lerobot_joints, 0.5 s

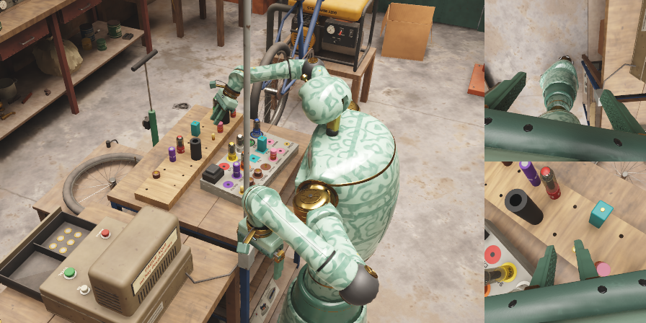R joints 102 64 -104 86 -88 60 -41, 585 -358 143, 41 37 -84, 65 -76 -1, 28. L joints 84 126 -38 131 -118 153 -163, 153 452 334, 0 -1 -100, 90 -43 0, 110. Torso joints 348. Base. Camera -83 1302 1390, 24 -73 -64, -95 -31 0
{"right_j1.pos": 102.4, "right_j2.pos": 64.0, "right_j3.pos": -103.8, "right_j4.pos": 85.7, "right_j5.pos": -88.4, "right_j6.pos": 59.6, "right_j7.pos": -41.1, "right_grip.pos": 25, "left_j1.pos": 84.1, "left_j2.pos": 125.6, "left_j3.pos": -37.6, "left_j4.pos": 131.2, "left_j5.pos": -117.9, "left_j6.pos": 152.9, "left_j7.pos": -162.6, "left_grip.pos": 100, "t1.pos": 347.6, "forward.pos": 0.0, "left.pos": 0.0, "turn_left.pos": 0.0}

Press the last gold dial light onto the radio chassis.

{"right_j1.pos": 95.1, "right_j2.pos": 61.3, "right_j3.pos": -103.5, "right_j4.pos": 81.5, "right_j5.pos": -87.6, "right_j6.pos": 51.6, "right_j7.pos": -39.0, "right_grip.pos": 25, "left_j1.pos": 84.1, "left_j2.pos": 125.6, "left_j3.pos": -37.6, "left_j4.pos": 131.2, "left_j5.pos": -117.9, "left_j6.pos": 152.9, "left_j7.pos": -162.6, "left_grip.pos": 100, "t1.pos": 347.6, "forward.pos": 0.0, "left.pos": 0.0, "turn_left.pos": 0.0}
